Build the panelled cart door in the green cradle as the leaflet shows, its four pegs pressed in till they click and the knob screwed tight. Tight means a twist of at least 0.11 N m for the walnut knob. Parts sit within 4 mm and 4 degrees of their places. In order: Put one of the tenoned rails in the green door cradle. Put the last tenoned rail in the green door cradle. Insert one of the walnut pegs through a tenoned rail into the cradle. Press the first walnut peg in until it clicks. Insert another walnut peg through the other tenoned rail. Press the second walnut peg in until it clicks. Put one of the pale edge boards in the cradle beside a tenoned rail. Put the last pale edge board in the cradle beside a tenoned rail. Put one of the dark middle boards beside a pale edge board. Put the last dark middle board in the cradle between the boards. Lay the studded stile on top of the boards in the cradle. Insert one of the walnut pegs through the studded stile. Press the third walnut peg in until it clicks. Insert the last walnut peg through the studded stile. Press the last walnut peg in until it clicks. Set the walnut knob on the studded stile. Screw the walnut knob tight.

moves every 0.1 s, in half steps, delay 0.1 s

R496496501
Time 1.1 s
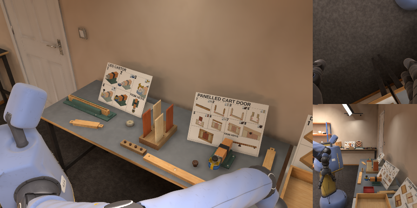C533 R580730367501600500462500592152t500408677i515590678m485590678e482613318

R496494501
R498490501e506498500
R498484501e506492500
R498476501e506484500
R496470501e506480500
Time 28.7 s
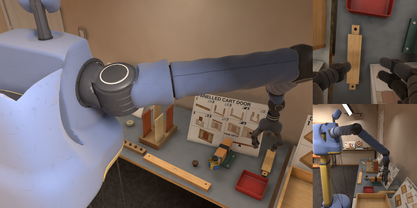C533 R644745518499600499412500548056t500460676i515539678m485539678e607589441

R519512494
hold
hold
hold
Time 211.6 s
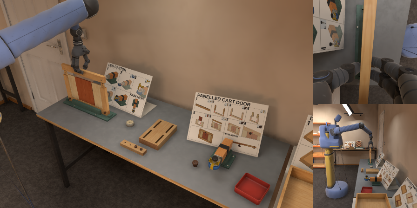C533 R372696659498600498445497416014t500482676i515519678m485518678e416571569

hold
hold
R496500499
R496504499
R496508499
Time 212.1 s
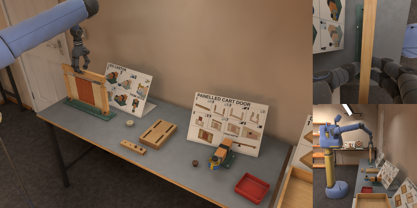C533 R372696659498600497445497416014t500482676i515519678m485518678e416571569

R496506499
R496506499502500501500
R498506499
R498508499500500500500
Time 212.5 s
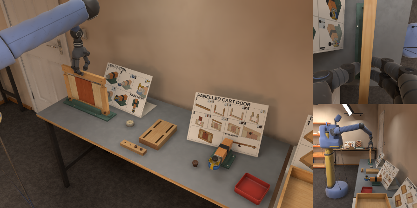C533 R372699659497600498445497416014t500482676i515519678m485518678e416573569

R496508499
R496508499
R498508499
R498508499
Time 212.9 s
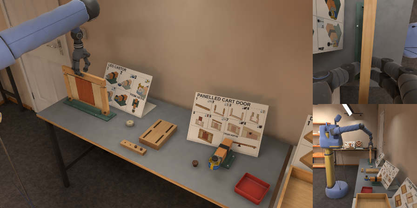C533 R372701659497600498445497416014t500482676i515519678m485518678e416574569

R498508499
R498506499
R498506499
R498506499
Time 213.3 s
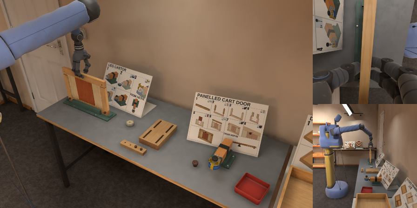C533 R372704659497600498445497416014t500482676i515519678m485518678e416576570

R498508499
R498508499
R498508499
R498506499
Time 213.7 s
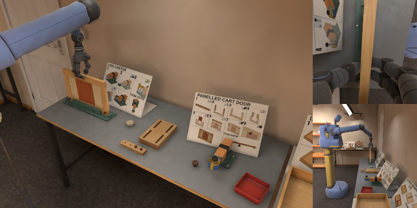C533 R372705659498600498445497416014t500482675i515519678m485519678e416577570

R498496499
hold
hold
hold
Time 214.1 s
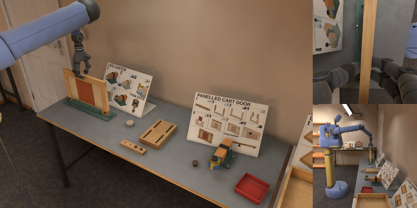C533 R372705659498600498445497416014t500482675i515519678m485519678e416577570

hold
Rt500520492m500481493
R498498499t500516493i500485494m500485494
Rt500506498i500494498m500494498
R498496499t500499500i500501500m500501500
Rt500498500i500502500m500502500
R498496499t500498500i500503500m500503500
R498494499t500497500i500504500m500504500
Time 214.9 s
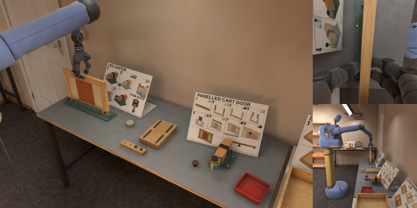C533 R372705659498600498445497416018t500480676i515521678m485521678e416577570

R496490499t500489500i500510500m500510500
R496478499i500508500
R496464501i500506500m500506500
R498456501
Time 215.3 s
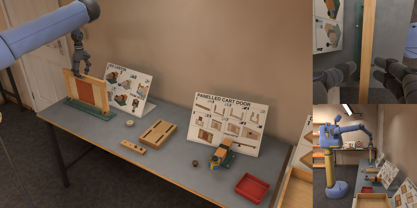C533 R372701659498600498445497416038t500469676i515529678m485530678e416575569

R496458499
R495472497
hold
hold
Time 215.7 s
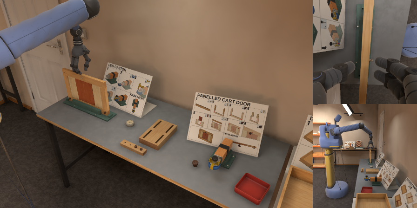C533 R372695659498600498445497416039t500468676i515530678m485530678e417572568

hold
hold
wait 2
Rt500497502i500503501m500503501
Rt500482505i500517504m500518504
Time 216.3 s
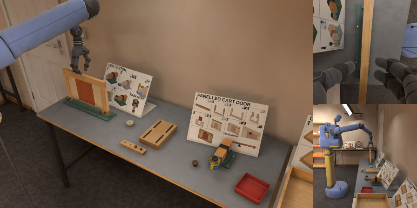C533 R372695659498600498445497416040t500468677i515531678m485531678e416571568

Rt500466505i500533504m500533504
Rt500449500i500550500m500549500
Rt500459497i500545496m500544496
Rt500474495
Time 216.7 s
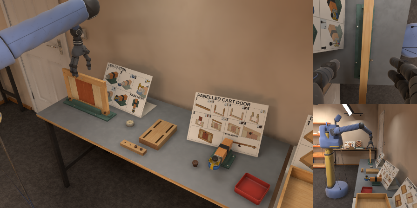C533 R372695659498600498445497416123t500426681i515571682m485571682e416572568

Rt500489497
Rt500495498i500503499
hold
R507498488500508500500t500508500i500492500m500492500
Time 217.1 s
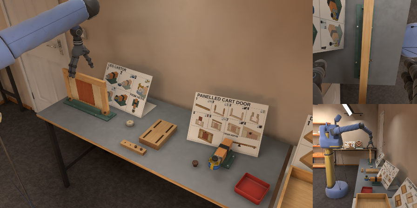C533 R372695659498600498445497416152t500408677i515590678m485590678e416572568

R525496465500522500500t500512500i500488500m500489500
R539496449500534500500i500489499m500489499
R544496443500538500500t500508499i500490499m500490499e550508450
R542500446500538500500t500507499i500489499m500489499
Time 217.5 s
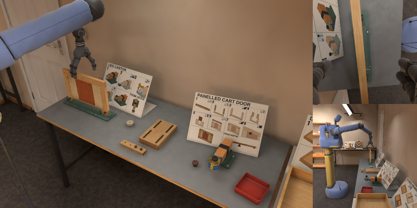C533 R378695652497600499431497427135t500420677i515578678m485578678e423573562

R539500449500538500500t500506499i500488500m500488500
R539500447500538500500t500506500i500488500m500487500
R539500447498538501500t500507500i500487500m500487500
R541504446498538501500t500508500i500487500m500487500
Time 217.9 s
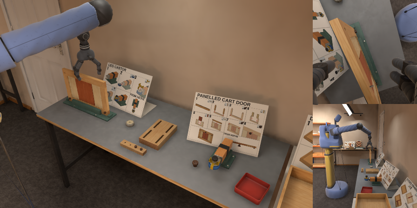C533 R387695640497600500414497450112t500428677i515563678m485563678e434574550

R541508446500538500500t500509500i500487500m500487500e539518447
R539512447500538500500t500509500i500487497m500488497e536514446
R537512449500538500500t500509500i500488492m500488492
R537516449498538501500t500510500i500487486m500487485
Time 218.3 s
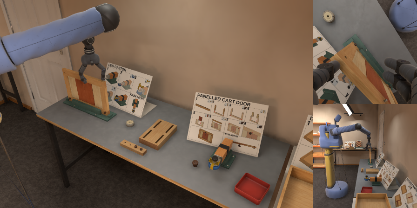C533 R397698629497600501403497476086t500439677i515547676m485547676e442577537

R537518449498536501500t500510500i500488486m500487486
R540520451500536500500t500510498i500489490m500489490
R539522449500538500500t500512491i500490495m500490496
R537524449500538500500t500512487i500491499m500490499
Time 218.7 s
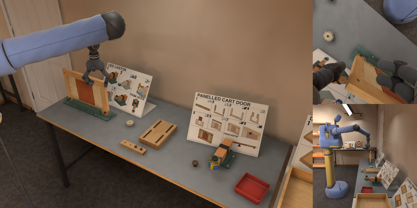C533 R405702618496600502400496504058t500451676i515531661m485531661e450582525

R535526450500538500500t500512485i500495500m500495500e524522447
R535524450500538500500t500511490i500495500m500495500
R537524449500538500500t500509495i500495500m500496500
R535526450500538500500t500507499
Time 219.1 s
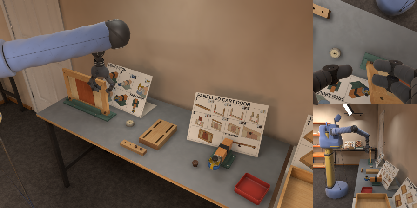C533 R414708608497600503405496532034t500467659i515524660m485523660e455586513

R536526452500538500500t500505500
R538526451500538500500t500507500
R538526451500536500500t500503499i500499499m500499499e515520444
R537524449500538500500t500505497i500496498m500496498e511518447
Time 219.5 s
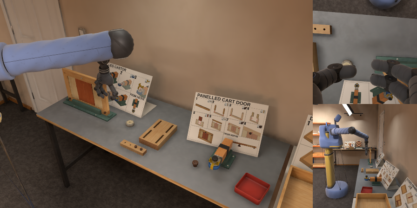C533 R424716596497600504420495560023t500475659i515520660m485521660e460593497

R536524452500538500500t500501500i500499500m500499500e511518445
R536526452500538500500t500503499i500498499m500497499
R536526452500538500500t500501501i500502501m500502501
R536524452500538500500
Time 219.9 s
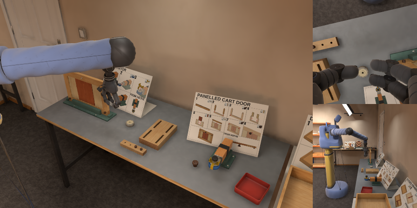C533 R431721587498600505438495578018t500478658i515518659m485518659e462596488

R536530452499538498500t500500501
R536532452499538498500
R535530454500538500500e505518455
R534532452500538500500
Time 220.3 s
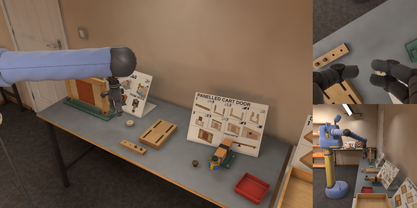C533 R441729576499600505466495594020t500478659i515520660m485520660e463601475

R533534455500538500500
R531538456500536500500
R533536457501538498500
R531536457501538498500
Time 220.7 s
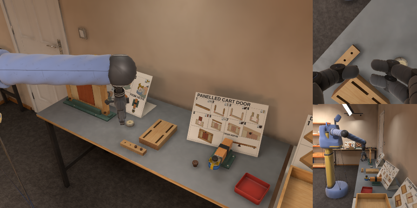C533 R447736567500600505490495599020t500478659i515520660m485520660e464605468

R531538457500538500500e498520465
R531538457500538500500e498516465
R531540457500538500500e497518470
R531540457500538500500e497520468
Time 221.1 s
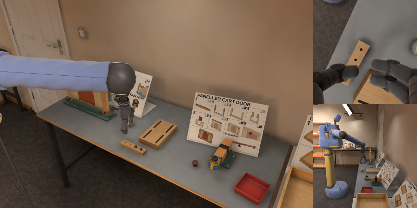C533 R455745558502600505518495598020t500478659i515520660m485520660e463608460

R531540457500538500500e497518468
R528540460502534499500e496520472
R521542467501528498500e496522480
R516542477499522498500e498520492
